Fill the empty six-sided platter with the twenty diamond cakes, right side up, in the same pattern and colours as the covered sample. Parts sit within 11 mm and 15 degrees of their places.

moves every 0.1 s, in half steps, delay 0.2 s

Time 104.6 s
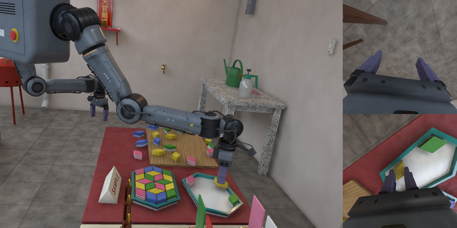C517 R558633490499600500478500402026e470574503 L403644661500600500417500556094e337587600

R501500502
hold
R500500500500500500514
hold
hold
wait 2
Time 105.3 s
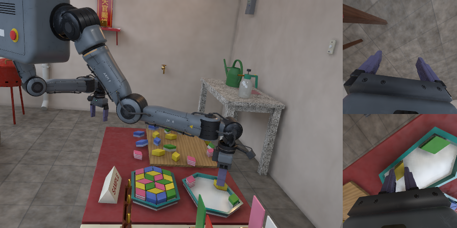C517 R558634490499600500478500402026e470574503 L404644661500600500417500556094e337587600

hold
R500498500e503498495
R498488504e503498497
R493478511502498499500e496504508
R477478535502490499500
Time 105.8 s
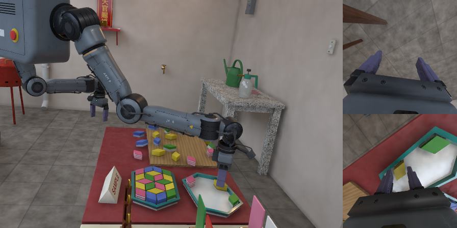C517 R558634491499600500478500402040e470574502 L403644661500600500417500556094e337587600

R459484560500482500500
R447492576500478503500
R442496583500476503500
R440498581500476500500
R438500578500476500500
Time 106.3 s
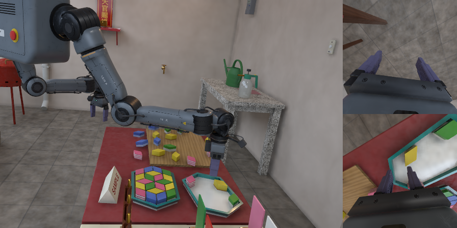C517 R552629500500600500487500401040e463579510 L403644661500600500417500556094e337587600

R434500577501474502500
R432500578501474502500
R433500575501476502500
R430500572498476501500
R429498571500476500500
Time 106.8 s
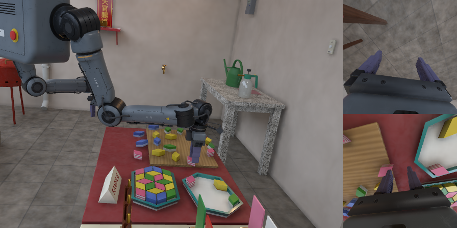C517 R533629525500600500514500401040e447586524 L404644661500600500417500556094e337587600

R426498570501476502500
R425500569501474502500
R425500566500474500500
R422500563498476501500e436504502
R421500561500476500500e437504493
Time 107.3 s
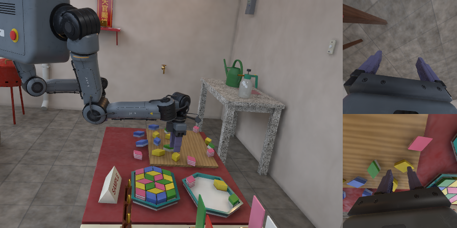C517 R513628545500600500537500407040e429588533 L404644661500600500417500556094e337587600

R422500560498476494500e438504473
R423498557496476485500e450506443
R426500552495478481500
R432500547496480480500
R444500539499484483500
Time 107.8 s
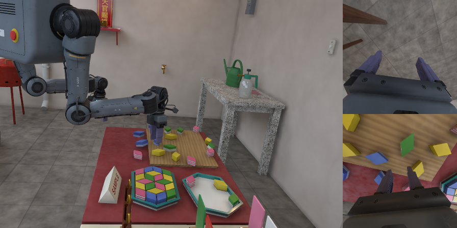C517 R493628560505600498556496417040e412590526 L403644661500600500417500556094e337587600

R455502530500488487500
R468506521499490493500
R481508511499494496500
R491504505
hold
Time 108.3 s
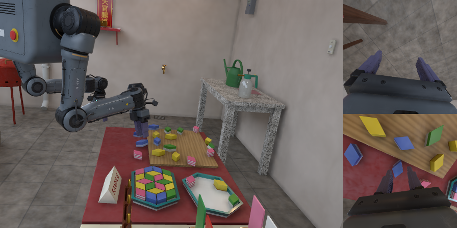C517 R477628572521598497567483427040e413591509 L404644661500600500417500556094e337587600

hold
hold
R503518497501500502500
R505534496
R506534495
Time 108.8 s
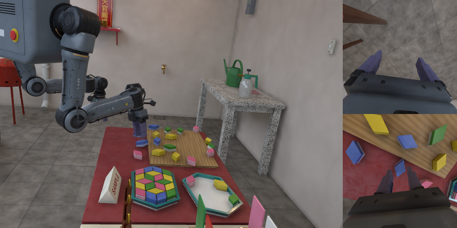C517 R475629573523597497567482428040e414591508 L404644661500600500417500556094e337587600

R506526498
R503514500
hold
hold
R500500500498500501497
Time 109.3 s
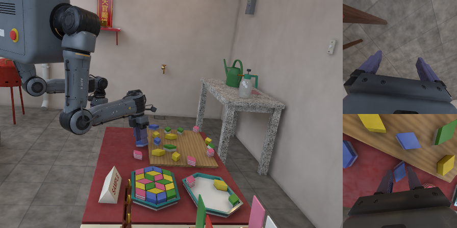C517 R476636572522597497568482428040e419590503 L404644661500600500417500556094e337587600

hold
hold
hold
R500500500500500500497
hold
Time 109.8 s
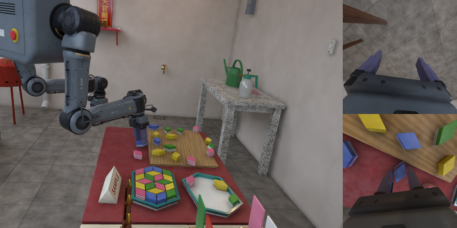C517 R476636572521598496568483429037e419590504 L404644661500600500417500556094e337587600

R500500500500500500497
hold
R500500500500500500497
hold
R500496500
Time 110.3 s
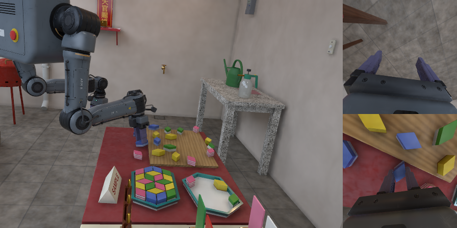C517 R476636572521598496568483429031e419590504 L404644661500600500417500556094e337587600

R500484500
R503468500501500502497
R523452499501504504500
R547444497501510507500
R576460494502518512500
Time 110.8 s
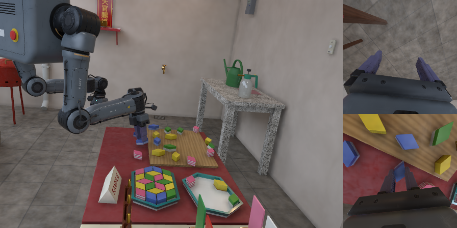C517 R477633572521598497568483429028e415591507 L404644661500600500417500556094e337587600

R595482488504522517497
R601496480505524519500
R600500473505526519500
R601500462503528513500
R602500456502530506500
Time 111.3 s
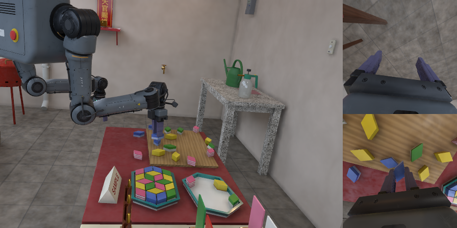C517 R497624569507600498556495418027e419589531 L404644661500600500417500556094e337587600

R597500444501532502500
R592500436499532498500
R584502426499532498497
R575500418500532497500
R564500412500532497500
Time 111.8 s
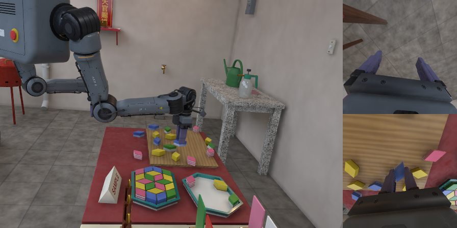C517 R521625557499600500534501406026e441586533 L404644661500600500417500556094e337587600

R555502407499530498500
R547502400499528498500
R539500397500528500500
R530500399500526500500
R521502404499524498500
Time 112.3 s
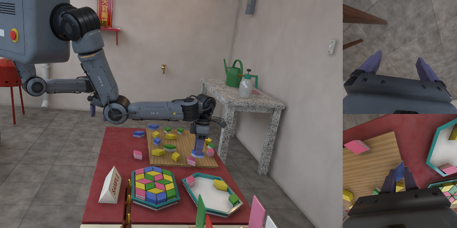C517 R540625530500600500502500400025e454583524 L404644661500600500417500556094e337587600

R513504416499520498500
R509506433500516500500
R505508456500510500500
R502510475497506500500
R501506489
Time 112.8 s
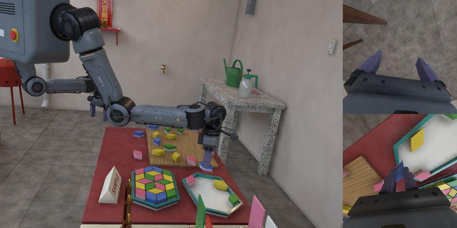C517 R546626506500600501480501402025e459581514 L403644661500600500417500556094e337587600

hold
hold
R500504500502500499500
R498510501
R497522500
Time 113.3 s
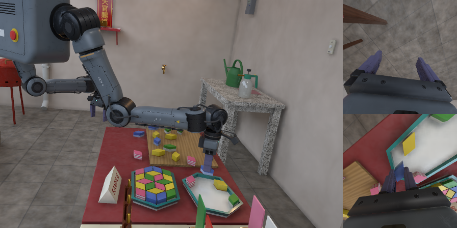C517 R546627502500600499478499402025e459581512 L404644661500600500417500556094e337587600

R500532500
R500532500
R500524500
hold
R500502500
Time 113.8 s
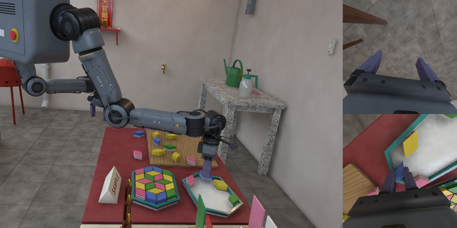C517 R546633502500600500478500403025e458582510 L403644661500600500417500556094e337587600

hold
hold
R500500500500500500515
hold
hold
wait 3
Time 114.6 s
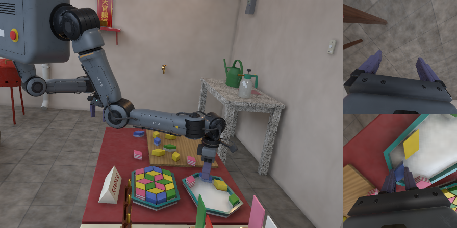C517 R546635502500600500478500403029e458582510 L404644661500600500417500556094e337587600

R498492501
R495480507
R484474524
R463476549500498497500
R447484571499498496500
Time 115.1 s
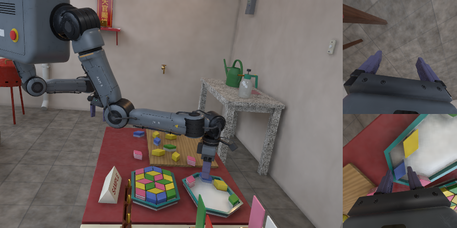C517 R546634502500600500478500403040e457582511 L404644661500600500417500556094e337587600

R438496581499498496500
R436500585499498496500
R436500585499498496500
R437500584499498496500e433514507
R436500585500498497500e439512499
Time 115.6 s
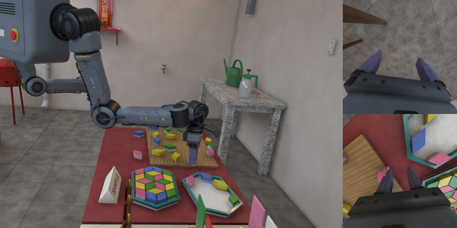C517 R531629522505600499479500402040e442588520 L403644661500600500417500556094e337587600

R436500585500498497500e446508495
R436500585499498496500e454506489
R437500584499498496500
R437500584500498494500
R437500584
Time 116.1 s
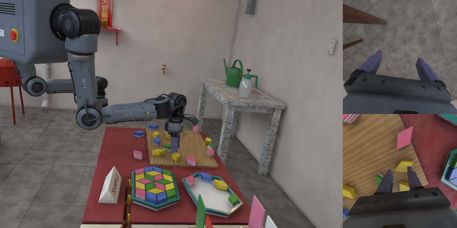C517 R516629543509600498481500402040e426591519 L403644661500600500417500556094e337587600

R437500584500500497500
R439500586499498496500
R439500586499498496500
R437500584500498497500
R436500585502498496500
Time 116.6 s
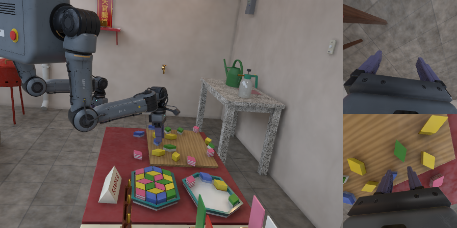C517 R496629570514599497482500402040e423591514 L403644661500600500417500556094e337587600

R437500584500498494500
R442500580499498496500
R448502572500498497500
R456506560500498497500
R468510543
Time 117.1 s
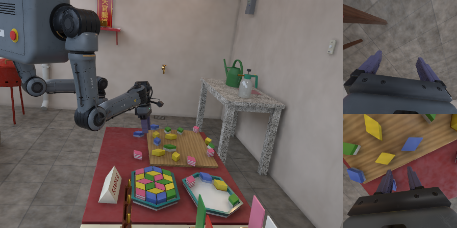C517 R480629591519598497484500401040e430590516 L403644661500600500417500556094e337587600

R482512525
R492510512
hold
R500502500
hold
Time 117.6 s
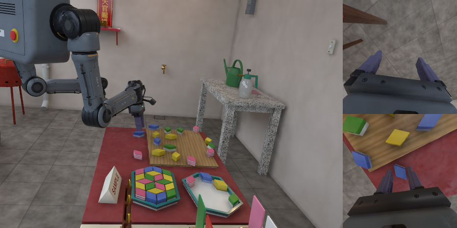C517 R471631604520598497485500401040e434590521 L404644661500600500417500556094e337587600

hold
R500508500
R497518500
R497522500
R500520500499500498500
hold
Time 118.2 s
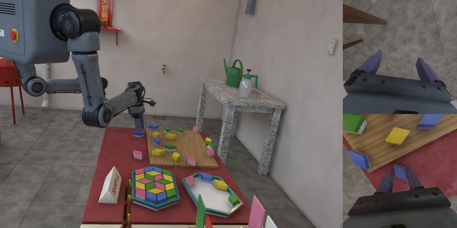C517 R471634604520598497485500401040e434590520 L404644661500600500417500556094e337587600

hold
hold
hold
R500500500500500500497
hold
hold
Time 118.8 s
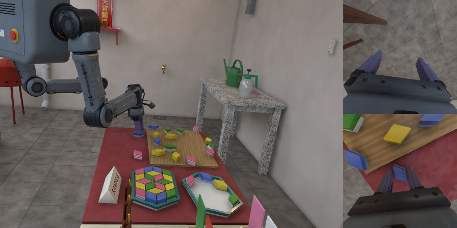C517 R471636604521598496485500401040e436589520 L403644661500600500417500556094e337587600

R500500500500500500497
hold
R500500500500500500497
hold
R500500500500500500497
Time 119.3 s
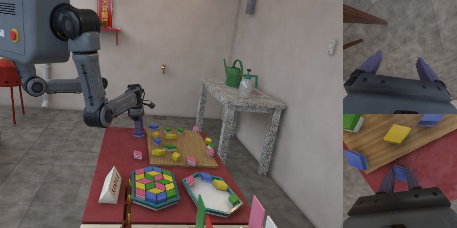C517 R471636604521598496485500401031e436589520 L404644661500600500417500556094e337587600

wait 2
R500500500500500500497
hold
R500498500
R500484500
R500468497500500500497
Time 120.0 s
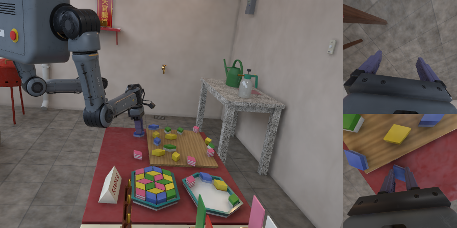C517 R471636604521598496485500401028e436589520 L404644661500600500417500556094e337587600

R510450484500504500500
R522442464500508500500
R535460436500514500500
R546482415500518500500
R551496405500520500497
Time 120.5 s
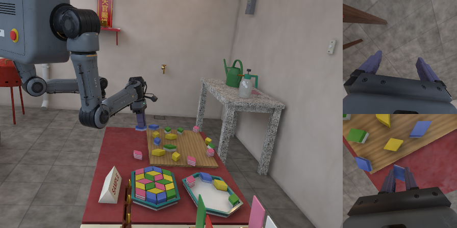C517 R474625598521598496481500402027e432590520 L404644662500600500417500556094e337587600

R552500407500520500500
R552500407499520498500
R552500407499522498500
R554500405500522500500
R552500407500520500500
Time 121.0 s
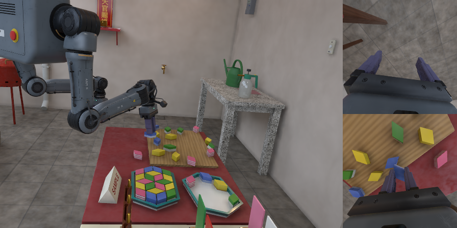C517 R488624572519598492462500407026e425591508 L403644661500600500417500556094e337587600

R551500408499520498500
R552500407499520498500
R552500407499520498500
R552500407500520500500
R553500408500520500500
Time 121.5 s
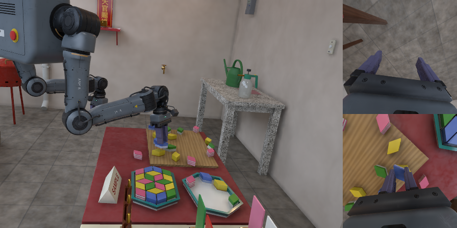C517 R503624545517598489444501417026e420591504 L403644661500600500417500556094e337587600

R553500408497520500500
R552498407497520500500
R552498407499522498500
R552500407499522498500
R552500407500520500500
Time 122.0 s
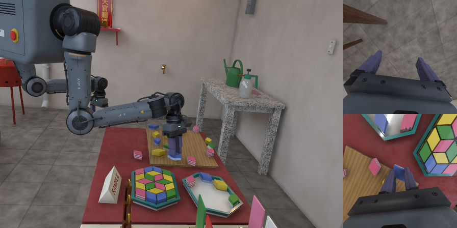C517 R517624519514598485429500429026e423591505 L404644661500600500417500556094e337587600

R552498407500520500500
R553498408499520498500
R553500408499520498500
R552500407499520498500
R552498407500520500500
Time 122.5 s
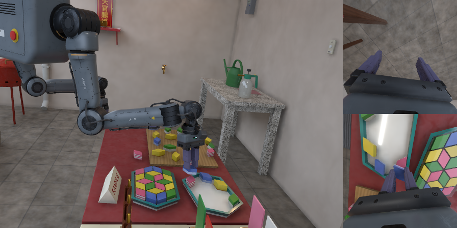C517 R531624493511598483417500445026e435589503 L404644661500600500417500556094e337587600

R552498407500520500500
R552500409499520498500
R547500416499518498500
R539502428499516498500
R532506445499514498500
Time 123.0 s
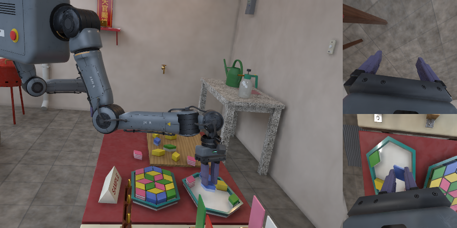C517 R545624467508598481408500462026e451583494 L404644661500600500417500556094e337587600

R520510462
R512512480498504501500
R505508491
hold
hold
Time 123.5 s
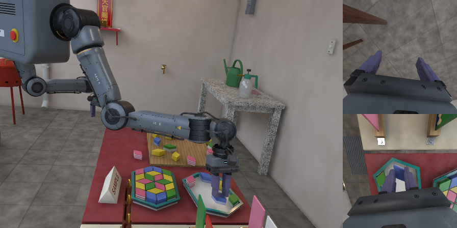C517 R551627455506598480404499471026e460577488 L403644661500600500417500556094e337587600

hold
R501504502500500497500
R503510503
R501522502
R500532500
R500530500
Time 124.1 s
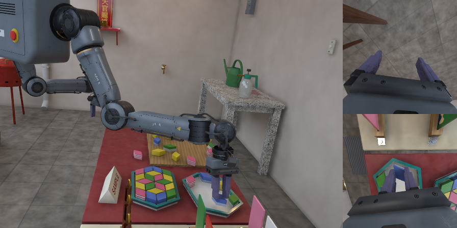C517 R551628455507598480404501471026e460577488 L404644661500600500417500556094e337587600

R500522500
R500510500
hold
R500500500
hold
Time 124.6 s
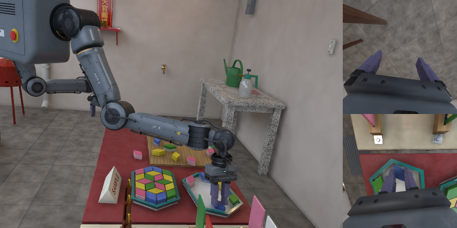C517 R551634455507598480404501471026e460577487 L404644661500600500417500556094e337587600

R500500500500500500514
hold
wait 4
R500498500
R498488504500498500500
R493476514501496502500
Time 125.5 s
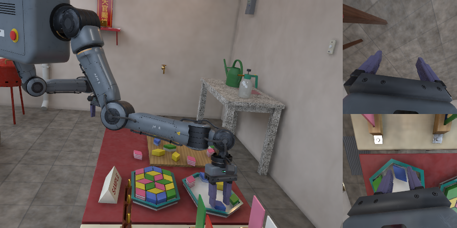C517 R551634455507598480404501471040e460577487 L404644661500600500417500556094e337587600

R477474541501488502500
R460480568504478502500
R447492586505474503500
R445498593505472503500
R446502595507470505500
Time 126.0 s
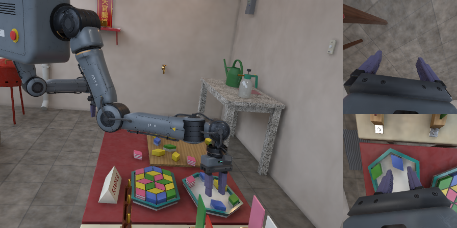C517 R548629461508598481407501464040e454581492 L404644661500600500417500556094e337587600

R445502596507470505500e443524550
R443502597507470505500e442520546
R442504596505470506500e448516547
R444502595504470505500
R445500593504470505500
